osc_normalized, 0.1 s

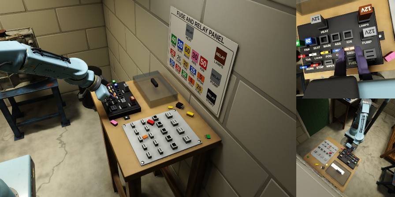R 578 190 920, 64 0 -77, 1 -100 1, 17. Base. Camera 425 -567 1509, 31 71 -63, 92 -40 0

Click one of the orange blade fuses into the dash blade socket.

[0.000, -0.001, -0.021, 0.000, 0.000, 0.000, 1.00, 0.000, 0.000, 0.000]
